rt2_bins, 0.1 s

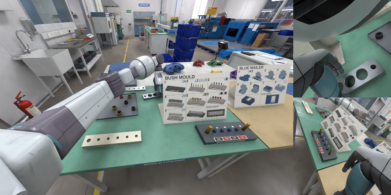R 750 -544 1033, 0 1 -100, 35 94 1, 40, tips 21 16 153, 21 100 155, 9 54 93. L 850 239 893, 0 0 -100, 77 64 0, 64, tips 21 -16 153, 30 -100 155, 6 -100 155. Base. Head 26 39. Camera 221 37 1376, 70 33 -64, 43 -90 0

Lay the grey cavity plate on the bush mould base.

0 128 128 128 128 128 128 168 128 128 128 128 128 128 128 128 128 128 128 123 128 128 128 119 128 128 128 128 128 128 128 128 128 128 128 128 128 128
